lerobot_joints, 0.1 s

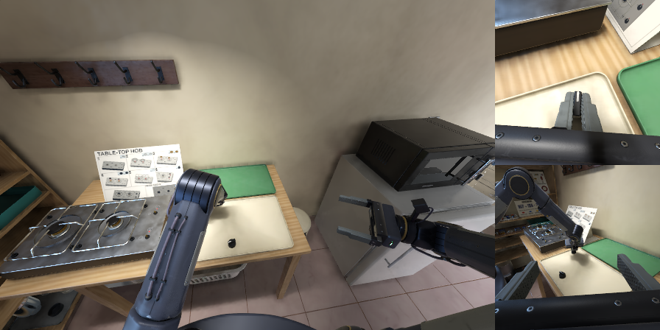R joints 59 7 13 113 58 93 44, 364 -278 314, 41 90 -12, 91 -41 3, 110. L joints -27 64 -35 84 137 -46 117, 574 277 36, 16 64 -76, 97 -24 -1, 10. Torso joints 500. Base. Camera 59 0 727, 79 1 -61, 2 -100 0
{"right_j1.pos": 59.1, "right_j2.pos": 6.9, "right_j3.pos": 12.5, "right_j4.pos": 113.1, "right_j5.pos": 57.7, "right_j6.pos": 92.5, "right_j7.pos": 44.3, "right_grip.pos": 100, "left_j1.pos": -27.4, "left_j2.pos": 64.0, "left_j3.pos": -35.2, "left_j4.pos": 83.8, "left_j5.pos": 136.9, "left_j6.pos": -45.8, "left_j7.pos": 117.2, "left_grip.pos": 9, "t1.pos": 499.5, "forward.pos": 0.0, "left.pos": 0.0, "turn_left.pos": 0.0}

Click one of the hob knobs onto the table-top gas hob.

{"right_j1.pos": 59.2, "right_j2.pos": 6.9, "right_j3.pos": 12.5, "right_j4.pos": 113.1, "right_j5.pos": 57.7, "right_j6.pos": 92.5, "right_j7.pos": 44.3, "right_grip.pos": 100, "left_j1.pos": -27.6, "left_j2.pos": 63.5, "left_j3.pos": -35.2, "left_j4.pos": 84.0, "left_j5.pos": 136.9, "left_j6.pos": -46.1, "left_j7.pos": 116.9, "left_grip.pos": 0, "t1.pos": 499.6, "forward.pos": 0.0, "left.pos": 0.0, "turn_left.pos": 0.0}
